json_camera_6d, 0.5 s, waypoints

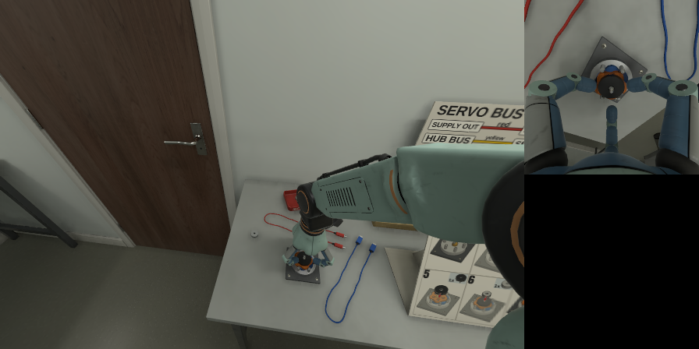R 124 239 591, 2 76 65, -7 65 -75, 47, tips 0 -32 133, 28 16 133, -27 16 132. Base. Camera 625, 0 -75 -66
{"arm": {"position": [0.124, 0.239, 0.591], "rotation": [0.998, 0.029, -0.062, -0.066, 0.653, -0.754], "gripper": 0.047, "thumb": [0.000, -0.032, 0.133], "index": [0.028, 0.016, 0.133], "middle": [-0.027, 0.016, 0.132]}, "base": [0.000, 0.000, 0.000]}

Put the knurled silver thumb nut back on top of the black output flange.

{"arm": {"position": [0.124, 0.231, 0.584], "rotation": [0.998, 0.029, -0.062, -0.066, 0.652, -0.755], "gripper": 0.048, "thumb": [0.000, -0.031, 0.133], "index": [0.028, 0.016, 0.133], "middle": [-0.027, 0.016, 0.132]}, "base": [0.000, 0.000, 0.000]}
